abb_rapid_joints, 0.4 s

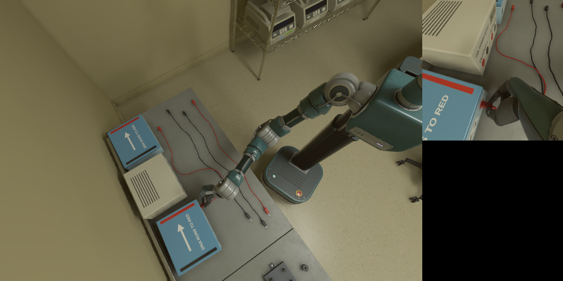R joints 29 23 -11 72 4 -82 132, 647 -355 47, 63 16 -76, -35 -81 -47, 2, tips 14 34 124, 16 57 125, 6 45 63, -10 43 56, -22 42 51. Torso joints 769. Base. Camera 669 -236 1077, -27 -27 -92, -62 79 -5
MoveAbsJ [29.3,23.2,-10.5,72.3,3.5,-82.0,132.5], vmax, fine, tool0;
g_MoveTo 1.6;
Set_thumb [14.2,34.1,124.0];
Set_index [15.9,56.8,125.4];
Set_middle [6.4,44.8,63.2];
Set_ring [-9.9,42.8,56.0];
Set_little [-22.1,42.1,50.7];
Set_torso [768.8];
Set_base [0.0,0.0,0.0];

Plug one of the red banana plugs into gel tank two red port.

MoveAbsJ [30.1,22.9,-10.1,70.8,3.6,-80.8,132.1], vmax, fine, tool0;
g_MoveTo 0.0;
Set_thumb [19.6,60.4,113.5];
Set_index [21.3,30.9,112.5];
Set_middle [6.4,45.0,63.9];
Set_ring [-10.0,43.0,56.7];
Set_little [-21.6,41.7,51.0];
Set_base [0.0,-0.1,0.0];
